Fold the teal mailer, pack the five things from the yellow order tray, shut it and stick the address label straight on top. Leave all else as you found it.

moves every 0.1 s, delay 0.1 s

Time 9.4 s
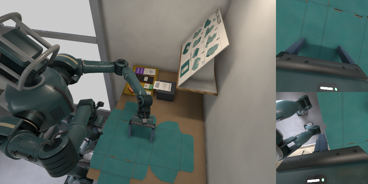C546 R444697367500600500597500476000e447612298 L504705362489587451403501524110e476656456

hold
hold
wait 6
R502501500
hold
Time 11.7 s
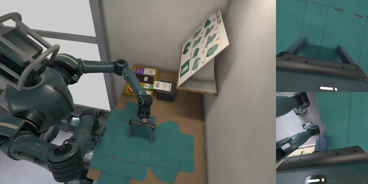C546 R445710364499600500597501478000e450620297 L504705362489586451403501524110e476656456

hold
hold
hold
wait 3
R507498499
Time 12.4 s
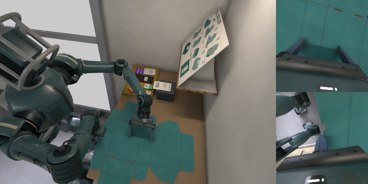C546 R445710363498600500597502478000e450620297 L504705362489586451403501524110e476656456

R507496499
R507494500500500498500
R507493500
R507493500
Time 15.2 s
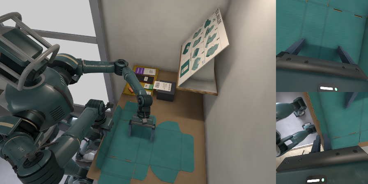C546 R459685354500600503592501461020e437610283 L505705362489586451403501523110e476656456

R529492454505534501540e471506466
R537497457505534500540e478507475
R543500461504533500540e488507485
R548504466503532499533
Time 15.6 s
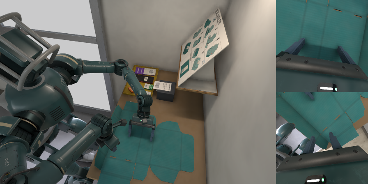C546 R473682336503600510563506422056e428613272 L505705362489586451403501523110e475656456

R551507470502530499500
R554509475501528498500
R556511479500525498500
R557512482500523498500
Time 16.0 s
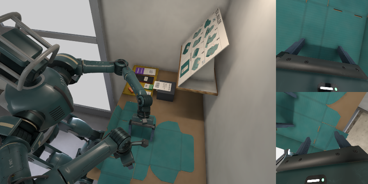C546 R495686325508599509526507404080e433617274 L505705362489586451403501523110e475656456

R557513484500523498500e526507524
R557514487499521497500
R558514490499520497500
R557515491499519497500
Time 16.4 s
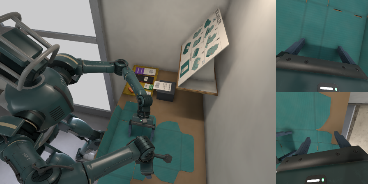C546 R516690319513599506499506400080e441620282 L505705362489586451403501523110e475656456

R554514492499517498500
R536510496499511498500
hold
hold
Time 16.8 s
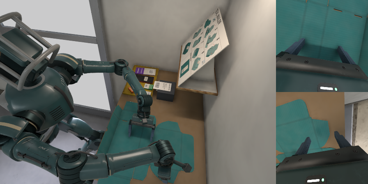C546 R533694316516599502478505403080e452629296 L505705362489586451403501523110e475656456

hold
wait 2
R501501500
hold
hold
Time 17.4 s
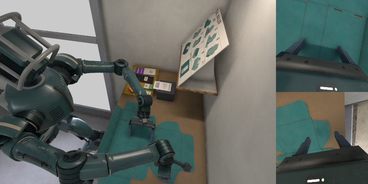C546 R533694316517599502478505402080e453629296 L504705362489586451403501523110e475656456

hold
hold
R501502500
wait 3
R504521501 L495513499
R506539503500499501500 L495512499
R504539503
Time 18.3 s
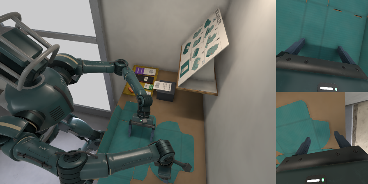C546 R534700317516599502479505402080e454634299 L504705362489586451403501523110e475656456

R502522502
R502510503
R502504506
R503504510
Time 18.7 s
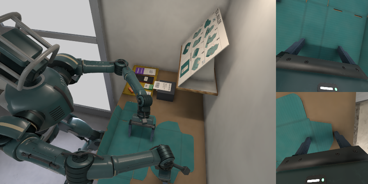C546 R535707318516599501479504402081e455637300 L504705362489586451403501524110e475656456

R503503512
R502503509
R502503508 L496512498
hold
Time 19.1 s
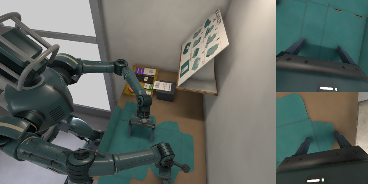C546 R536708319516599500479503402081e456637302 L504705362489586451403501523110e475656456

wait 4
R501500506503500499500
R501496504506499499500
R500491504514498497500
R500486504522496495500
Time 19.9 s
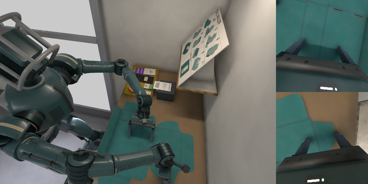C546 R535707319517599504480508402081e454637298 L504705362489586451403501523110e475656456

R499483504526496495500
R499483504527496495500
R500483505524496495500
R500485507520496496500
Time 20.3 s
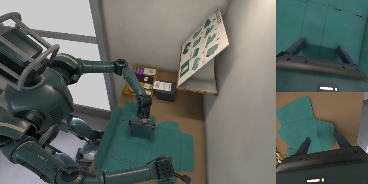C546 R535701319522591534485538408081e450639288 L504705362489586451403501523110e475656456

R501487509516497496500
R502490510514498497500
R502494510
R501499509505499500500
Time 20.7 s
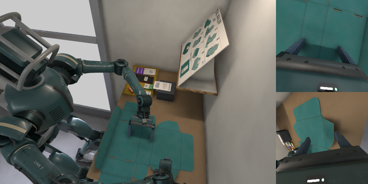C546 R535695319526580555491558419081e447643283 L504705362489587451403501523110e475656456

R501501509
R501502508503499500500
hold
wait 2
R499506498490501503500
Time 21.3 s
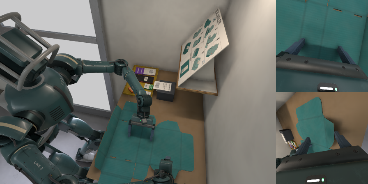C546 R535694319526579555492559420081e447643283 L504705362489586451403501523110e475656456

R497512489476504506500
R499522489466506508500
R502530495463506508500e521483541
R504527502473504506500
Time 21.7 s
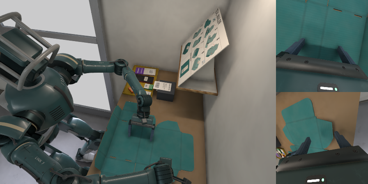C546 R534699317521593528484532407080e449637288 L504705362489586451403501523110e475656456

R503518503486503503500
R502510504495502501500
R502504507
R503502510
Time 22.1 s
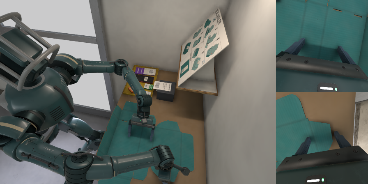C546 R535707318517599502479505402080e455636300 L504705362489586451403501523110e475656456

R503502508
R502501506
hold
R502501505501499500500
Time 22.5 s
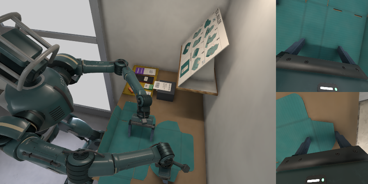C546 R535707320516599501478505403081e456637301 L504705362489586451403501523110e475656456

hold
hold
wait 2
R501499505502499500500
R501496505505498499500
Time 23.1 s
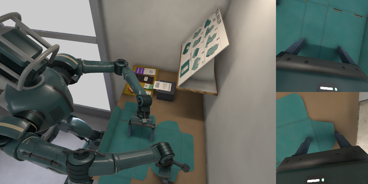C546 R536707320516599500478504402081e456637302 L504705362489586451403501523110e475656456

R501492505513497497500
R500488504522496495500
R500485504526495495500
R500484503526495495500
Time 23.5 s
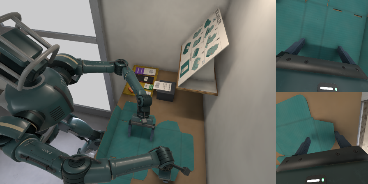C546 R535703320520596521483525405081e451638291 L504705362489586451403501523110e475656456

R500484503523496495500
R501486504519497495500
R501488505516497496500
R502491506513498497500
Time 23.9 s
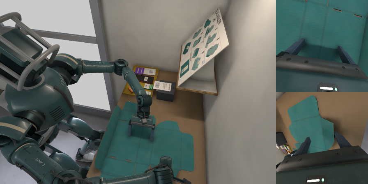C546 R535697321525583549490553416081e447642284 L504705362489586451403501523110e475656456

R502495505
R501498503503499500500
hold
hold
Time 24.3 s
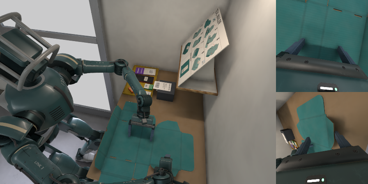C546 R535694322525578557492560421081e447644284 L504705362489586451403501523110e475656456

hold
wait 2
R499506490487502503500
R497512480474504506500
R500520484464506508500
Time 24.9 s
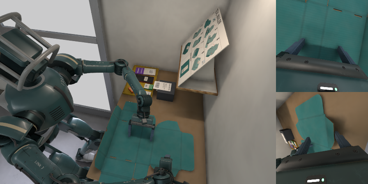C546 R535696320524585547489550414080e448640285 L504705362489586451403501523110e475656456

R502530494462506508500
R503528501472504506500
R502520501485503503500
R502511502
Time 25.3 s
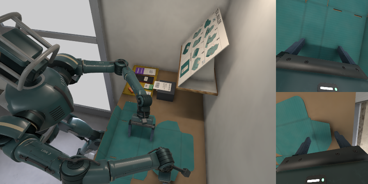C546 R535705318517598507481510402080e454636297 L504705362489586451403501523110e475656456

R503505507
R503501509
R502501509
R502501505
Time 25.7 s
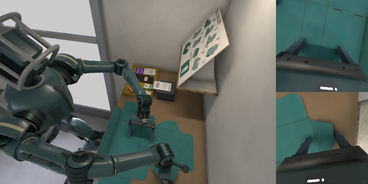C546 R535707320516599502479505402081e456637301 L504705362489586451403501523110e475656456

hold
hold
hold
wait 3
R502499505502499500500
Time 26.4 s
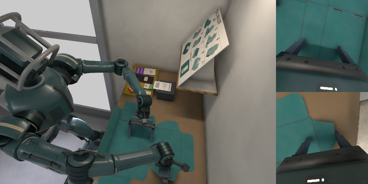C546 R535707320516599501478505402081e456637301 L504705362489586451403501523110e475656456

R502496506504498499500
R501492505513497497500
R500489504521496496500e488502472
R500486503526496495500e486506469
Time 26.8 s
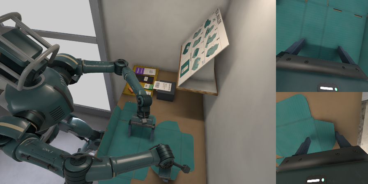C546 R535704321519597513481516403081e454637298 L504705362489586451403501523110e475656456

R500484502526496494500
R500484501522496495500
R500486501518497496500
R501489502515497497500
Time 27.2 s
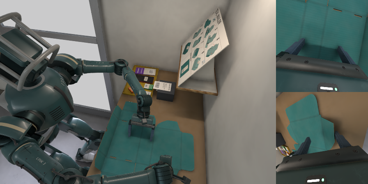C546 R535698322524586545489549413080e449640287 L504705362489586451403501523110e475656456

R502492503512498497500
R502496503507499498500
hold
hold
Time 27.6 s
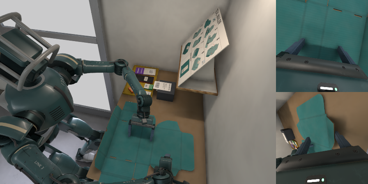C546 R535695323526578557492561421081e447644284 L504705362489586451403501523110e475656456

hold
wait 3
R499505489487502504500
R497511479473504507500
R499521484464506508500
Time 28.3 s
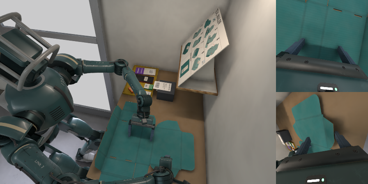C546 R535696320524585547489551414080e447642284 L504705362489586451403501523110e475656456

R501531493462506508500
R503528499472504506500
R503520500485503503500
R502512502
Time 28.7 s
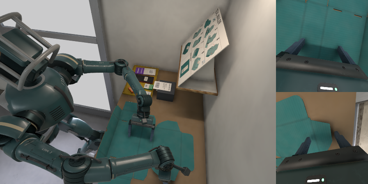C546 R535706318517599503479507402080e455637298 L504705362489586451403501523110e475656456

R502505506
R502501509
R502501508
R502501505
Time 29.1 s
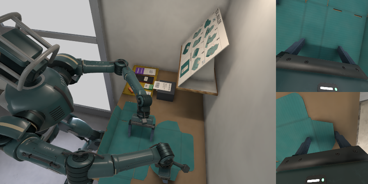C546 R535707320517599502479505402081e455637300 L504705362489586451403501523110e475656456

hold
hold
R502502503500499500500
hold
hold
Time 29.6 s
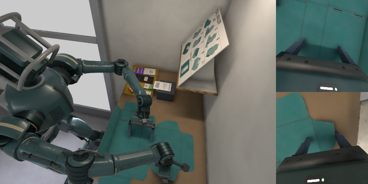C546 R535707320516599501479505402081e456637301 L504705362489586451403501523110e475656456

hold
R502499505502499500500
R502496506505499499500
R502492506513498497500
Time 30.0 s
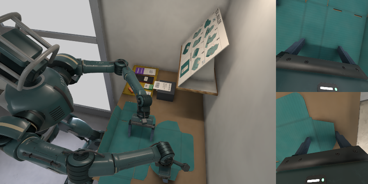C546 R535706321517599503479506402081e455637301 L504705362489586451403501523110e475656456

R501489505521496496500
R500486503526495495500
R500485502526495494500
R500485501522496494500
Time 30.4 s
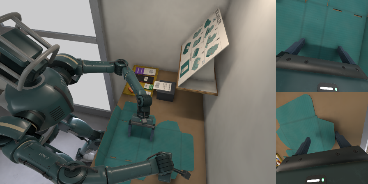C546 R535701322521593531485535407080e452639292 L504705362489586451403501523110e475656456

R501486501518497496500
R501489502515498497500
R501492504512498497500
R501496503507499498500
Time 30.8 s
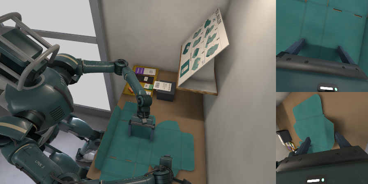C546 R535695323526579555492559420081e447644284 L504705362489586451403501523110e475656456

R501499502503499500500
R501501501
hold
hold
